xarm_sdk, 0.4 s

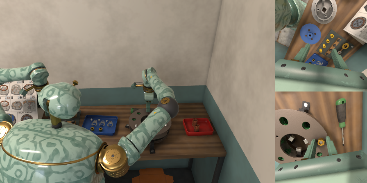R 637 -251 111, 0 0 -100, 97 25 0, 30. L 359 200 205, 0 0 -100, 77 64 0, 66. Base. Camera -513 -494 991, 81 22 -55, 27 -96 2
right.set_servo_cartesian([636.8, -250.6, 111.3, 180.0, -0.1, 104.4])
right.set_gripper_position(233)
left.set_servo_cartesian([358.6, 200.4, 205.2, 179.9, 0.3, 129.9])
left.set_gripper_position(514)
base.move(0.0, 0.0, 0.0)

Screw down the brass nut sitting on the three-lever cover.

right.set_servo_cartesian([637.3, -250.7, 112.1, 179.9, -0.1, 148.7])
left.set_servo_cartesian([358.6, 200.2, 205.3, 179.9, 0.3, 129.9])
